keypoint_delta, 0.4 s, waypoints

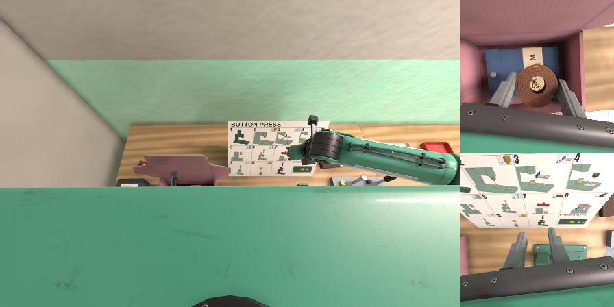R 243 646 312, -5 93 36, 99 -1 16, 32. L -170 764 178, 11 92 39, 97 -2 -23, 62. Base. Camera 1696, 0 90 43, 100 0 0

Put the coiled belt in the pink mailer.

R500500500 L515536508491503493504500497 B500500500
